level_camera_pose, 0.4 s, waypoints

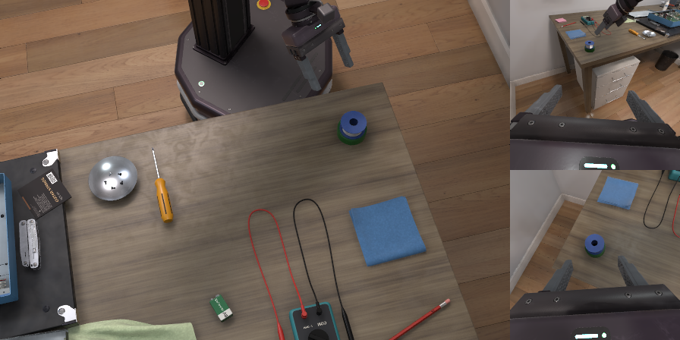R 114 1070 739, 39 78 -48, -78 0 -63, 76. L 261 1010 1133, -25 46 -85, -95 3 30, 110. Camera 1969, -3 90 44, 100 4 0
R528767435539578452422500437076 L565753533475546415405503530110

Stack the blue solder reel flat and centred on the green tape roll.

R526764438539579452422500437076 L565753533475547415405503530110
